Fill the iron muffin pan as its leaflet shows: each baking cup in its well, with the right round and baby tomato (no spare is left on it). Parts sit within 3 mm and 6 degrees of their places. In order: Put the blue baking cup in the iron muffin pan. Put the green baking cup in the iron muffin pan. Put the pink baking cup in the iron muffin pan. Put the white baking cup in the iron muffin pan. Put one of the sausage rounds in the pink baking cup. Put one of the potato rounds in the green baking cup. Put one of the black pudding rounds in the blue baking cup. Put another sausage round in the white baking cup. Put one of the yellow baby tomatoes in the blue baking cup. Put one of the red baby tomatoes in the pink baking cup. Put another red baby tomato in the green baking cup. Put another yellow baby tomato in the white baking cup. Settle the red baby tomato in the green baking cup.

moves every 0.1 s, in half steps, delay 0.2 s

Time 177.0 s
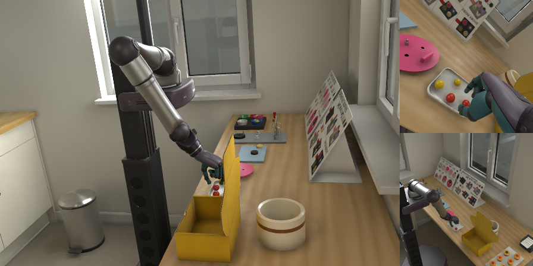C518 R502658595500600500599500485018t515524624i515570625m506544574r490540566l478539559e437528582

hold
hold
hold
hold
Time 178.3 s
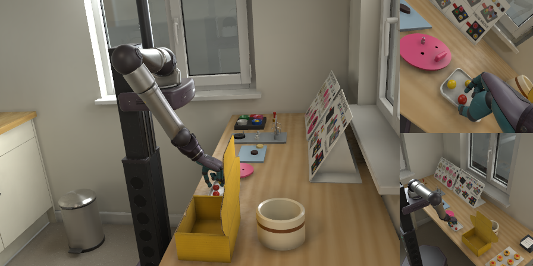C518 R503665600500600500599500489018t515524624i515570625m506544574r490540566l478539559e440536579

Rt501505500i500495500
Rt500511500i500489500
Rt500511500i500489500
Rt500502500i500498500
Rt501502499i501498499m500500498r500501498l501500498
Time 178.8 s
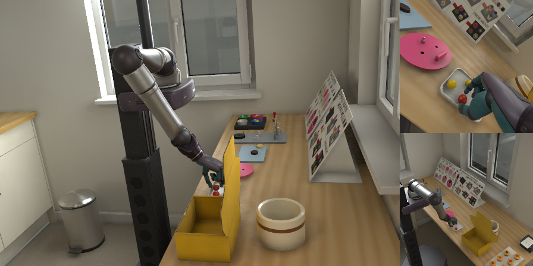C518 R503665600500600500599500489008t515531625i515563626m506544574r490540566l478539559e440536579

Rt501505498i501495498m500500497r500500497
Rt501507499i501494499m500500497r500500497l500500497
Rt500506499m500500497r500500497
Rm500500497r500501498l500501498
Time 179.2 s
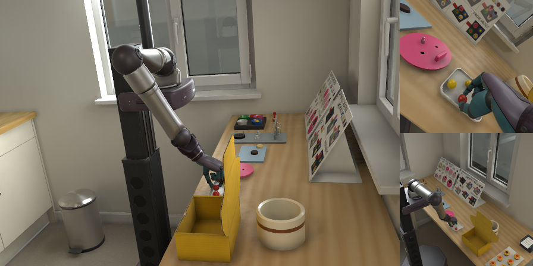C518 R503665600500600500599500489007t515531624i516562625m506544572r490540563l479539557e440536579

hold
Rr500501499
hold
hold
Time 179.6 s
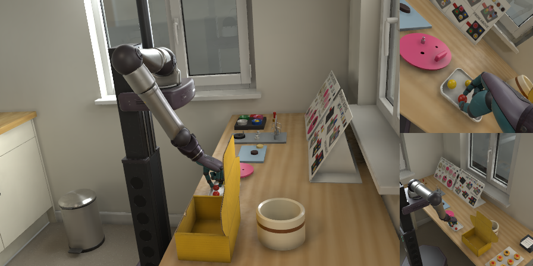C518 R503665600500600500599500489007t515532624i516562626m506544569r490541561l479540555e440535579

hold
R500498500
hold
R500496500
R499494502
R500490503
R500486503
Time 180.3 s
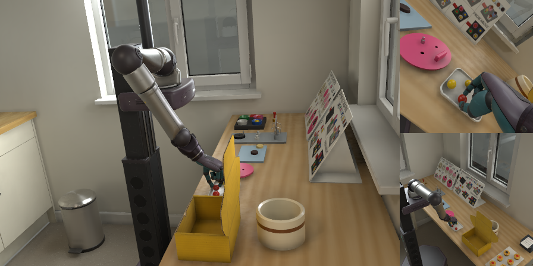C518 R503665600500600500599500489007t515532624i516562626m506544569r490541561l479540555e440535579

hold
hold
hold
hold
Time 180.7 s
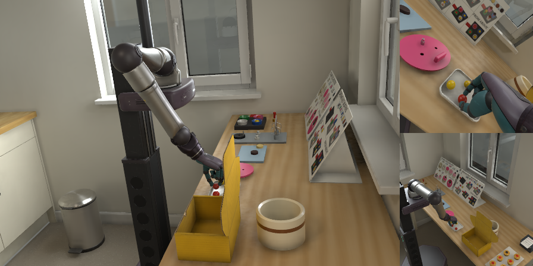C518 R503663600500600500599500489007t515532624i516562626m506544569r490541561l479540555e440533580

R500482503
R502464504500498500500
R507438513500496500500
R516420525500492500500
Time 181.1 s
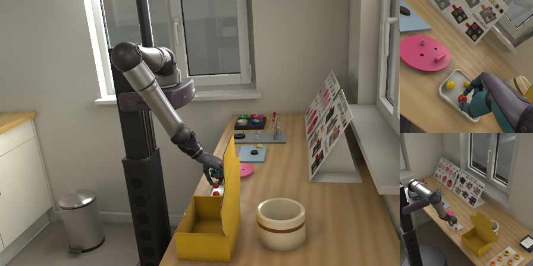C518 R503661600500600500599500490007t515532624i516562626m506544569r490541561l479540555e440531580

R532406546500488500500
R551402564500484500500t502505499
R570406579500480500500
R586414588500478500500
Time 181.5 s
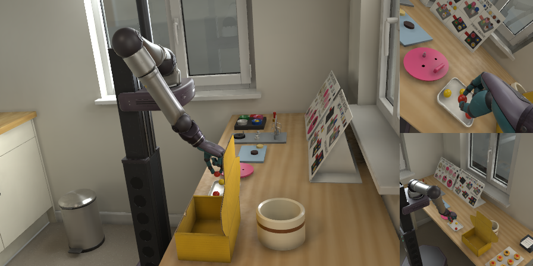C518 R507648605500600500600500495007t515532625i516562626m506544569r490541561l479540555e444518584

R596426591500478500500
R602434594500476500500
R608444596500476500500
R609450597502474501500
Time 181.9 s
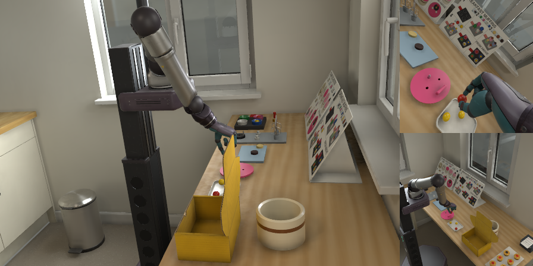C518 R523635620500600500600500508007t516532625i516562626m506544569r490541561l479540555e464505589

R612458600501474498500e619464556
R612462600501474498500e611472560
R611466601501472498500e605478563
R610468603501472498500e602480568
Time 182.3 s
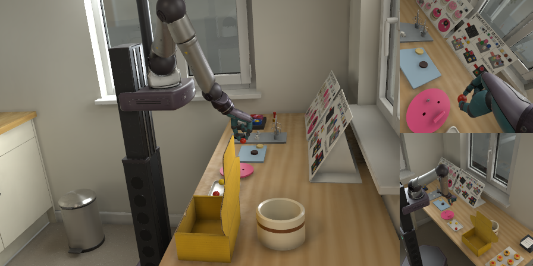C518 R538629633500600500598500520007t516532625i516562626m506544569r490541561l479540555e483498598

R608472606500470500500e596486572
R607476610500470500500t499505499
R604478613500470500500
R599480617501470498500
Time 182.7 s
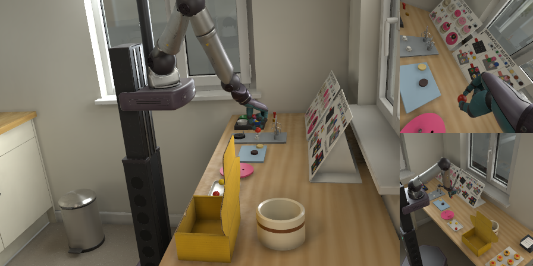C518 R556625649499600500593500536006t516532625i516562626m506544569r490541561l479540555e499495609

R592482622501468498500
R586486627501468498500
R576490632501468498500
R565492636501468498500
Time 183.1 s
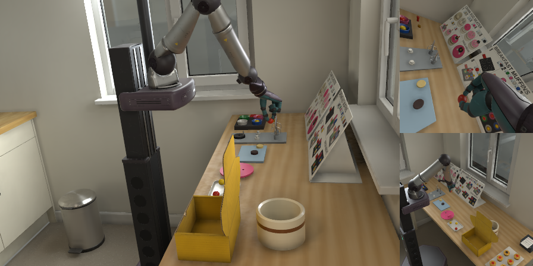C518 R571622667500600500586500551006t515532625i516562626m506544569r490541561l479540555e512496620

R553496642500468500500
R540498646498468499500
R526500651498468499500
R515504652501468498500t501505499i500495499
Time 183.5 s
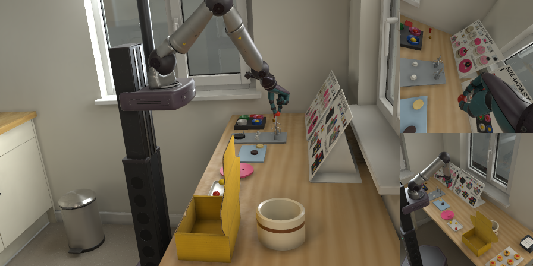C518 R582622692499600500575501567005t515533625i516561626m506544569r490541561l479540555e522499633

R502506652501470498500
R490510651501470498500
R477512651501470498500
R469514649501470498500
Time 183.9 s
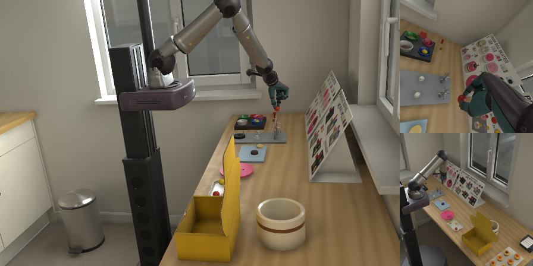C518 R583623713500600500564500577005t516533625i515561626m506544569r490541561l479540555e530503648

R460516647500470500500
R454518645500470500500
R450520644500470500500
R446522641501470498500
